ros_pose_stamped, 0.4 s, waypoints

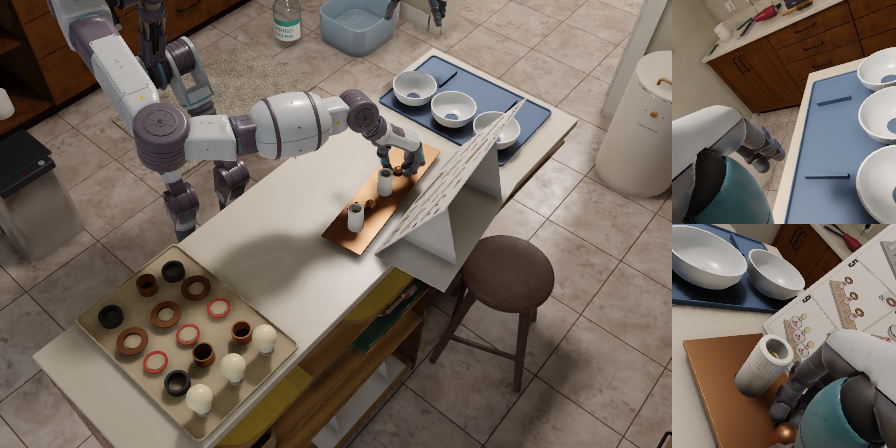R 708 287 42, 0 -1 -100, 53 85 -1, 21, tips 22 38 153, 34 79 154, 9 81 155. L 382 612 194, 1 0 -100, -70 -71 0, 119, tips 22 14 152, 34 -130 153, 9 -130 155. Camera 1557 -552 1267, -50 38 -78, 60 80 0
right_pose: {position: {x: 0.7084, y: 0.2875, z: 0.0424}, orientation: {x: 0.274, y: 0.962, z: -0.004, w: 0.000}}
right_gripper: {position: 0.0213}
right_thumb: {thumb_x: 0.0215, thumb_y: 0.0382, thumb_z: 0.1531}
right_index: {index_x: 0.0339, index_y: 0.0792, index_z: 0.1541}
right_middle: {middle_x: 0.0088, middle_y: 0.0807, middle_z: 0.1546}
left_pose: {position: {x: 0.3815, y: 0.6122, z: 0.1939}, orientation: {x: 0.925, y: -0.380, z: 0.003, w: 0.001}}
left_gripper: {position: 0.1190}
left_thumb: {thumb_x: 0.0219, thumb_y: 0.0135, thumb_z: 0.1516}
left_index: {index_x: 0.0339, index_y: -0.1301, index_z: 0.1534}
left_middle: {middle_x: 0.0087, middle_y: -0.1298, middle_z: 0.1548}

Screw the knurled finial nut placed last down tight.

right_pose: {position: {x: 0.7097, y: 0.2877, z: 0.0430}, orientation: {x: 0.412, y: 0.911, z: -0.002, w: -0.002}}
right_gripper: {position: 0.0009}
right_thumb: {thumb_x: 0.0228, thumb_y: 0.0529, thumb_z: 0.1483}
right_index: {index_x: 0.0326, index_y: 0.0709, index_z: 0.1522}
right_middle: {middle_x: 0.0088, middle_y: 0.0704, middle_z: 0.1514}
left_pose: {position: {x: 0.3820, y: 0.6119, z: 0.1941}, orientation: {x: 0.925, y: -0.381, z: 0.003, w: 0.001}}
left_thumb: {thumb_x: 0.0218, thumb_y: 0.0136, thumb_z: 0.1515}
left_index: {index_x: 0.0331, index_y: -0.1296, index_z: 0.1533}
left_middle: {middle_x: 0.0087, middle_y: -0.1299, middle_z: 0.1548}
